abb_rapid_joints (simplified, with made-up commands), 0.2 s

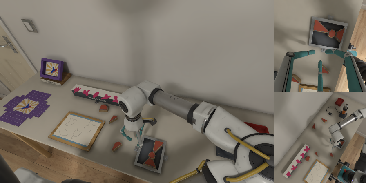R joints -18 127 47 128 -63 77 81, 414 -185 69, 0 -1 -100, -93 38 -1, 43, tips 0 -28 199, 24 13 200, -25 14 200. Torso joints 153. Base. Camera 123 -298 721, 67 22 -71, 27 -96 -4
MoveAbsJ [-18.3,127.2,46.5,127.6,-63.2,77.2,81.3], v10, fine, tool0;
g_MoveTo 43.4;
Set_thumb [0.0,-28.3,199.4];
Set_index [23.9,13.5,199.9];
Set_middle [-24.7,14.3,200.0];
Set_torso [152.7];
Set_base [0.0,0.0,0.0];

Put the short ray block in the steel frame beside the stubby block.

MoveAbsJ [-20.3,136.7,49.6,128.8,-59.7,70.2,91.6], v300, fine, tool0;
g_MoveTo 43.5;
Set_thumb [0.0,-28.0,200.0];
Set_index [24.0,13.5,199.6];
Set_middle [-24.8,14.4,200.0];
Set_base [0.0,-0.1,0.0];
